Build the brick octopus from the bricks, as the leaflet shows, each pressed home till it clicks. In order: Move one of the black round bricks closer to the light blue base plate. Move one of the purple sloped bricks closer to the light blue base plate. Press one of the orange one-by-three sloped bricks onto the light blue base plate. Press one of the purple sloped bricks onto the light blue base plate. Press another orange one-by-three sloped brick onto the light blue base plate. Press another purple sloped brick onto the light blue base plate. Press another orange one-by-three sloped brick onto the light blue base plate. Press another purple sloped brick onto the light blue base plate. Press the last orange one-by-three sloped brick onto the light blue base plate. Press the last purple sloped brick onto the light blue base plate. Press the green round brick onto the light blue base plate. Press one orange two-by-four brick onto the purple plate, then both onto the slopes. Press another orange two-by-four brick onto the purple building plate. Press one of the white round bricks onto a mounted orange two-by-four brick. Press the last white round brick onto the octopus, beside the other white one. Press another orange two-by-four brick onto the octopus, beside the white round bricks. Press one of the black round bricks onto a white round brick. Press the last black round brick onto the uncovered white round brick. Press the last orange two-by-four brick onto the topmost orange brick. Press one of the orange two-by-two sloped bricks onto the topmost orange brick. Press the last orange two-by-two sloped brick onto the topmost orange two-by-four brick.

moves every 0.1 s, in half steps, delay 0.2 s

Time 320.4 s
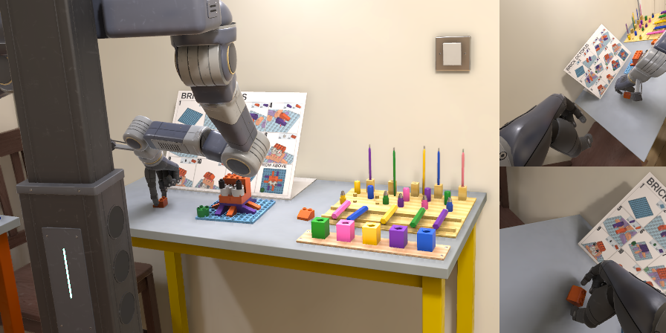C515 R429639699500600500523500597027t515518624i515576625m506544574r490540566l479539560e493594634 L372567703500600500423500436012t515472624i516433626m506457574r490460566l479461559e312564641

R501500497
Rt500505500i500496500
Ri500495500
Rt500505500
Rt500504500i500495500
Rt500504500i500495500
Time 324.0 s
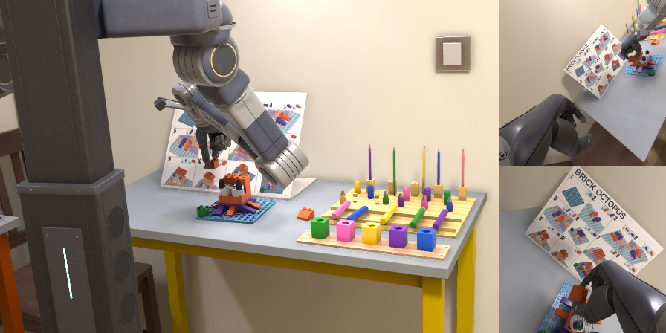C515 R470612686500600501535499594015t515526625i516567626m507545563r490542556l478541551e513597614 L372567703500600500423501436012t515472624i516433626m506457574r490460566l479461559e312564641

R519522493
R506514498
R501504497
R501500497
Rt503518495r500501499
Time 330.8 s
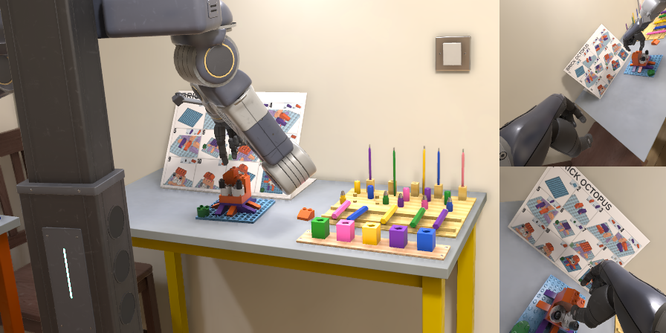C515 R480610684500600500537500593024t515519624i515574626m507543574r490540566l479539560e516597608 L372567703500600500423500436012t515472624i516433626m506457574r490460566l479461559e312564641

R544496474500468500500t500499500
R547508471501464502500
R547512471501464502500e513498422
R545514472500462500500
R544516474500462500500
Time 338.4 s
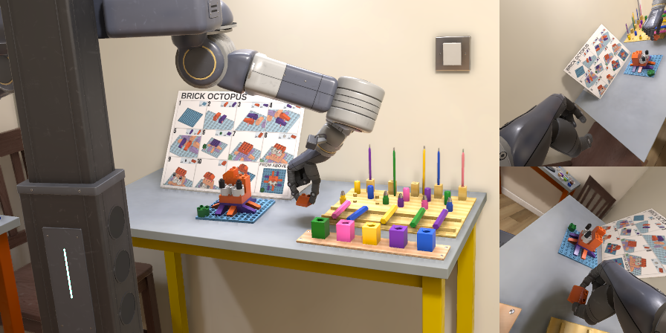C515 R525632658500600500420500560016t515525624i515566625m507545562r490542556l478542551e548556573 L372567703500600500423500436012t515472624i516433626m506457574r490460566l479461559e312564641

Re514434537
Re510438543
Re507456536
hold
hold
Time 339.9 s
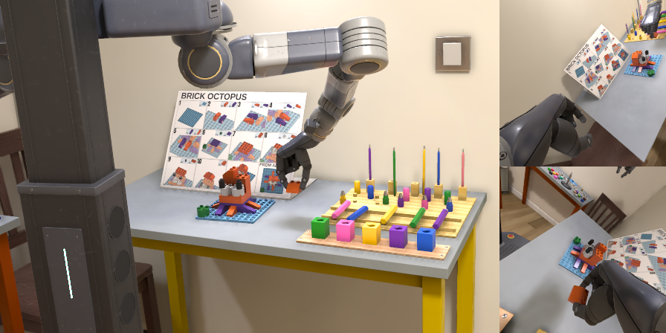C515 R519623660500600500410500544016t514525624i515566625m507545562r490543556l478542551e554533587 L372567703500600500423500436012t515472624i516433626m506457574r490460566l479461559e312563641

R471482503500464500500
R476488499500464500500
R480492497500464500500t502517496
R483496496500466500500e495500538
R490498495500466500500e495498536
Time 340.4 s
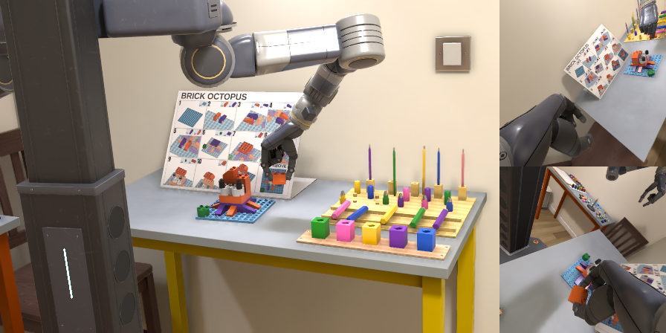C515 R510617662500600500400500507016t514525624i515566625m507545562r490543556l478542551e553533597 L372567703500600500423500436012t515472624i516433626m506457574r490460566l479461559e312564641

R492500497500464500500e494504539
R489500500500464500500
R489498504500464500500
R487494510500464500500
R482490515500466500500e483496556
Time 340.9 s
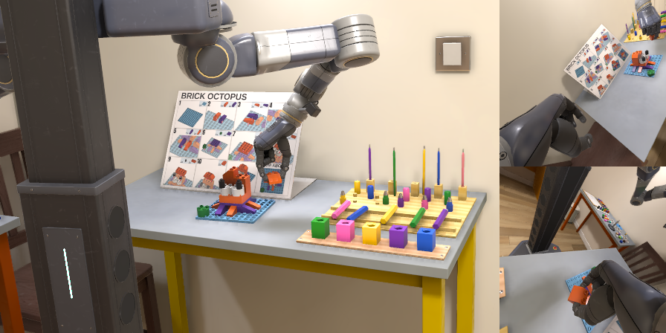C515 R507617661500600500404500473016t514525624i515566625m507545562r490543556l478542551e552533607 L372567703500600500423500436012t515472624i516433626m506457574r490460566l479461559e312563641

R479488519500466500500
R476486520500464500500
R473484523500464500500
R472484528500466500500e471496558
R472484528500466500500e464492563
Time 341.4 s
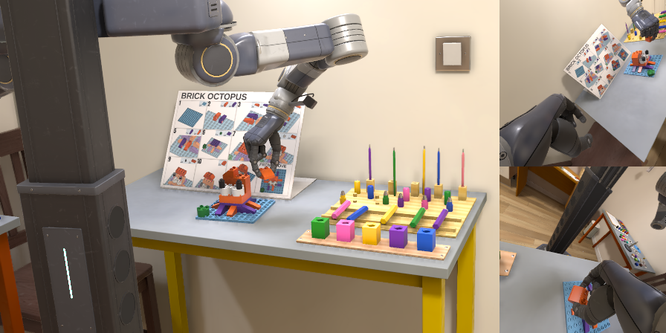C515 R501615666500600500419500442016t514525624i515566625m507545562r490543556l478542551e547533621 L372567703500600500423500436012t515472624i516433626m506457574r490460566l479461559e312564641

R470484529500464500500
R468484529500464500500
R470484529502466499500
R473492525502470499500e462496545
R478498521500476500500e459488544
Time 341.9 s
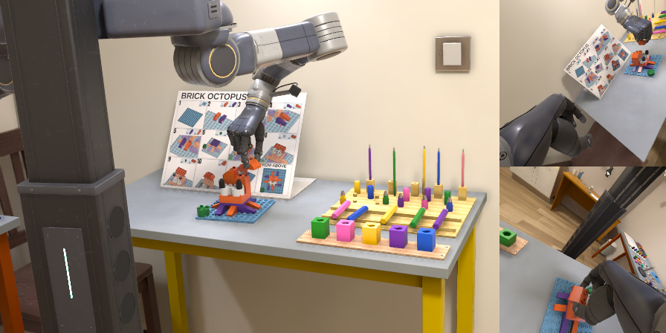C515 R493610675500600500443500418016t514525624i515566625m507545562r490543556l478542551e538532636 L372567703500600500423500436012t515472624i516433626m506457574r490460566l479461559e312564641

R484504515500482500500t503518496
R491506510500488500500
R497504503500494500500
R499502498
hold
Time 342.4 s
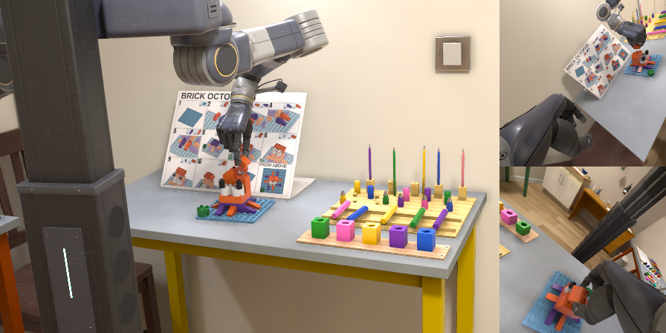C515 R488610680500600500462500408015t515525624i515566626m507545562r490543556l478542551e529531646 L372567703500600500423500436012t515472624i516433626m506457574r490460566l479461559e312564641

hold
hold
hold
R500506500500498500500
R501512502502496499500
R500516500
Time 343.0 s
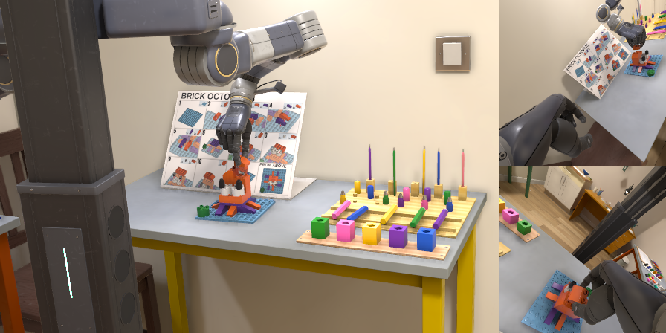C515 R487611681500600500462500407015t515525624i515566626m507545562r490543556l478542551e529532646 L372567703500600500423500436012t515472624i516433626m506457574r490460566l479461559e312564641

R499514498
R499516498
R499516498
R497514499
R497510499
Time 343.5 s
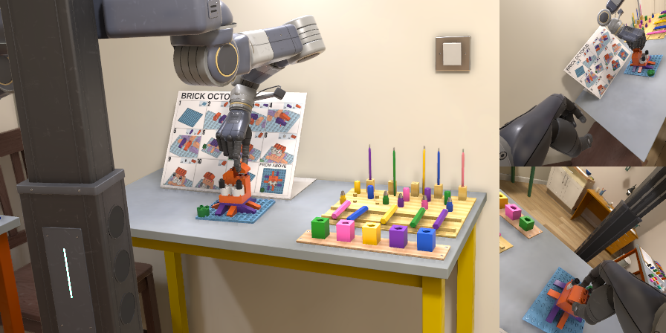C515 R487615681501600500464501407015t515525624i515566626m507545562r490543556l478542551e528534647 L372567703500600500423500436012t515472624i516433626m506457574r490460566l479461559e312564641

R497506499t501517495
R499504498
R501502497500496500500
R500502496500494500500
R500502496500500500500e498496501
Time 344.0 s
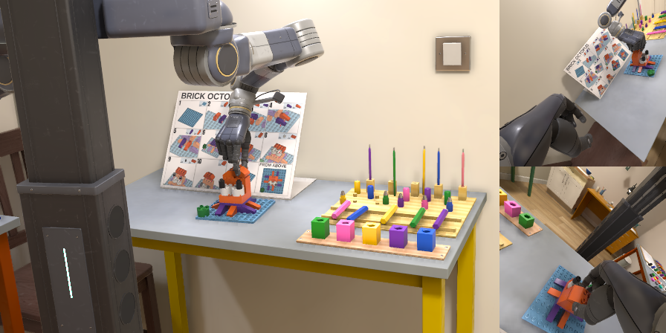C515 R486617681501600500464501407016t515525624i515566625m507545562r490543556l478542551e527536648 L372567703500600500423500436012t515472624i516433626m506457574r490460566l479461559e312564641

R499500498501506502500e499498503
R500500500501508502500
R501500502
R503500501500498500500
R504500499500492500500
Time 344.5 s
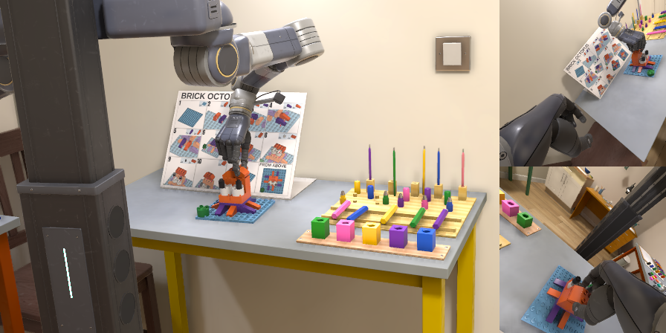C515 R486617681500600500462500407015t514525624i515566626m507545562r490543556l478542551e527536648 L372567703500600500423500436012t515472624i516433626m506457574r490460566l479461559e312564641

R505502496500492500500
R504502494500498500500
R502500493500506500500
R500500494500510500500
R497502497
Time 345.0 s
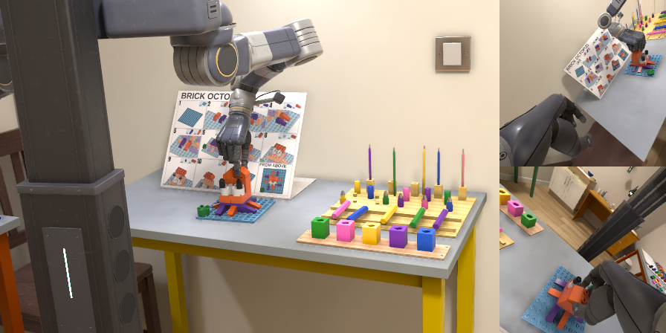C515 R487618682500600500466500406016t515525624i515566626m507545562r490543556l478542551e527536648 L372567703500600500423500436012t515472624i516433626m506457574r490460566l479461559e312564641

R496502500500498500500
R496502501500492500500
R499502503500490500500
R503502501500498500500
R503502497500504500500
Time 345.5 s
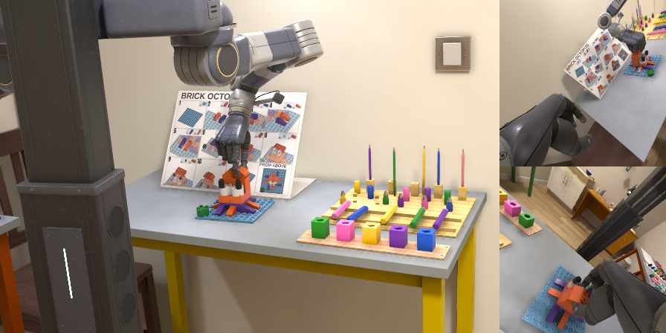C515 R486618681500600500465500407015t515525624i515566626m507545562r490543556l478542551e526537648 L372567703500600500423500436012t515472624i516433626m506457574r490460566l479461559e312564641

R503504497502504499500
hold
R503502497
hold
Rt501521494i504479493m500500501
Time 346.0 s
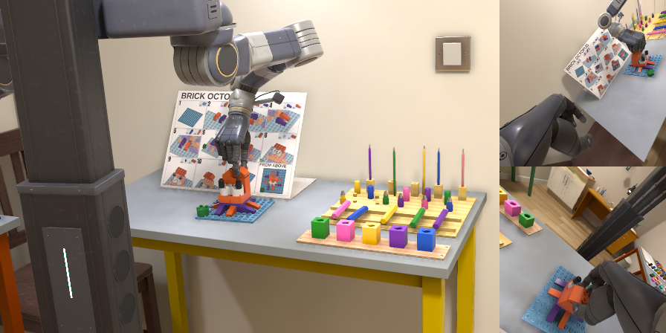C515 R486618682500600500464501407015t515525624i515566626m507545562r490543556l478542551e527537648 L372567703500600500423500436012t515472624i516433626m506457574r490460566l479461559e312564641

Rt503533488i506468486l500499501
R503504497t504538484i507463482
R503508497t504538484e495498504
R503514497i507463482l501500500
R503518497m500500499
R503520497
R501526497
R501528497
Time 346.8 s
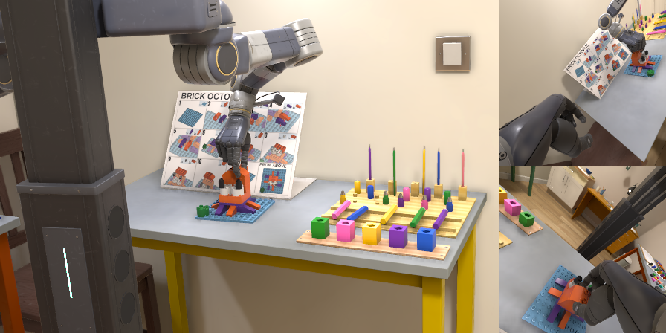C515 R486619682501600500464501407014t514526624i515565625m507545563r490543556l478541551e526537648 L372567703500600500423501436012t515472624i516433626m506457574r490460566l479461559e312564641

R503528497
hold
hold
R503516497
R503506497t503529490i505471488
R503506497t501510498i502489498
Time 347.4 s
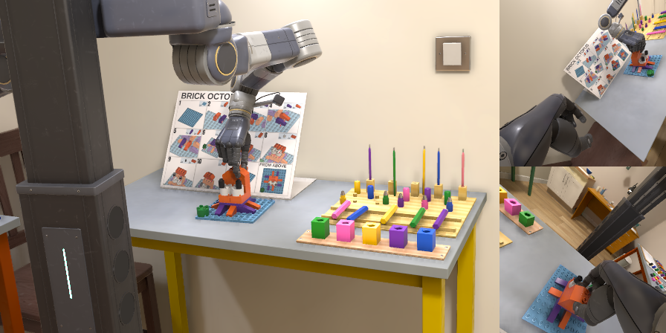C515 R486619682501600501464501407014t514526624i515565625m507545562r490543556l478541551e526537648 L372567702500600500423501436012t515472624i516433626m506457574r490460566l479461559e312564641

R503506497t500499500i499500500
R503506497500500500500t499498500i498502500
Rt499497500i499503500
Rt500497500i500503500
Rt500496500i500505499m500499505r500498503l500499501
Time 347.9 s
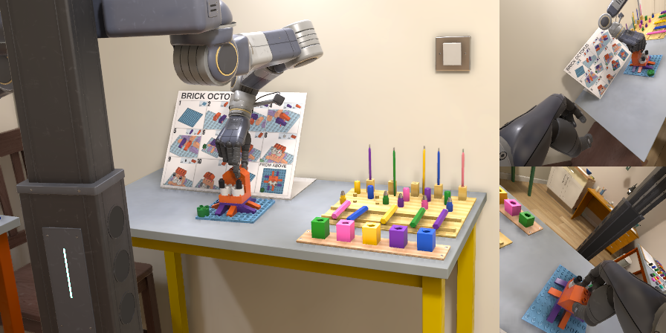C515 R486619681500600500464500407018t514523624i515567626m507545562r490543556l478541551e526537648 L372567703500600500423500436012t515472624i516433626m506457574r490460566l479461559e312564641

Rt500498500m500498507r500497504l500498505
Rt501500500i500502500m499499508r500498506l500499504
Rm499500506
R501498497m500500504l500500502
R501494497m500500502r500500502
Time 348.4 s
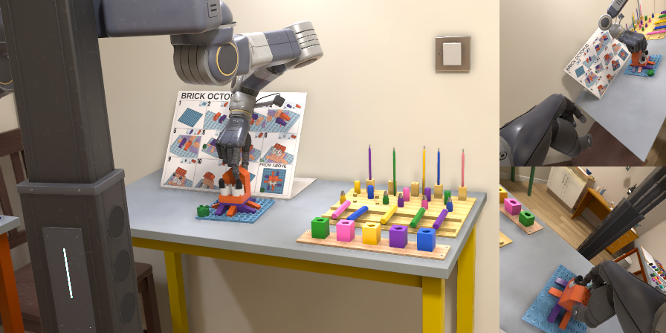C515 R486619681500600500464500407023t514520624i515573625m507543569r490540560l478540555e526538648 L372567703500600500423500436012t515472624i516433626m506457574r490460566l479461559e312564641

R501488497m500500502r500500502
R501480497r500500502l501500502
R501474497r500500502e501482502
R501468497e500478500
R499466498l500500501e500482500
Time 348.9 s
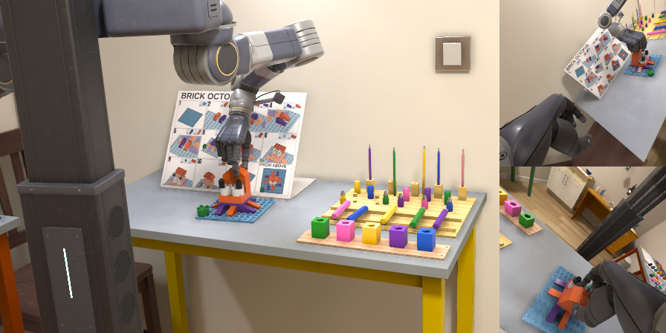C515 R487617681500600500464500407022t515521624i515573625m506543574r490540564l478540557e527536648 L372567703500600500423500436012t515472624i516433626m506457574r490460566l479461559e312564641

R499472498e500488500
R501480497l500499501e500492500
R501488497e500496500
Re500502500
hold
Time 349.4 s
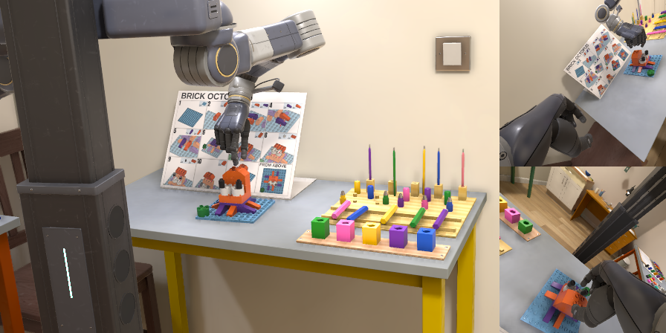C515 R487609681500600500464500407022t515521624i515573625m506543574r490540566l478539559e528531647 L372567703500600500423500436012t515472624i516433626m506457574r490460566l479461559e312564641

hold
hold
hold
R501484497t500491501i500509500
R501468497t500487501i500512500
R501452497t500489500e500468496
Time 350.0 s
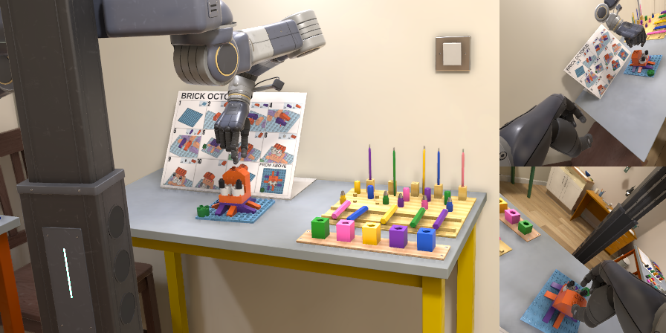C515 R486609681500600500464500407022t515521624i515573625m506543574r490540566l478539560e528531647 L372567703500600500423500436012t515472624i516433626m506457574r490460566l479461559e312564641

R501440497i500505500
R501440497
R501450497
R501468497
R501486497
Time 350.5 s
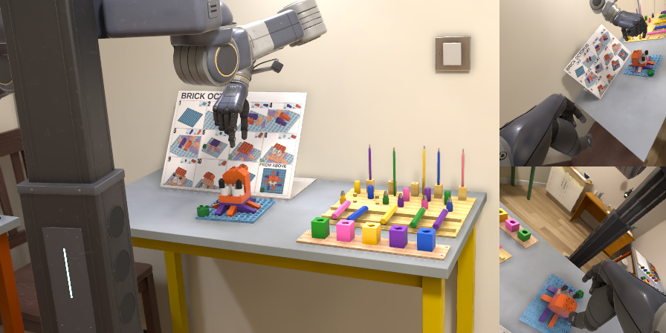C515 R487596681500600500464501407041t515508624i515585626m506543574r490540566l478539560e529524645 L372567703500600500423500436012t515472624i516433626m506457574r490460566l479461559e312564641

hold
hold
hold
hold
hold
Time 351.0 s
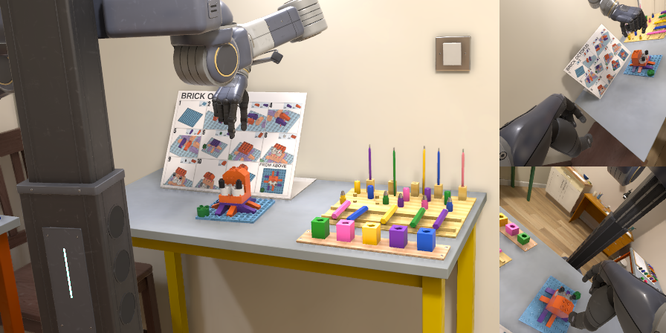C515 R487591681500600500464500407041t515508624i515585626m506543574r490540566l478539560e529522645 L372567703500600500423500436012t515472624i516433626m506457574r490460566l479461559e312564641

hold
hold
hold
hold
hold
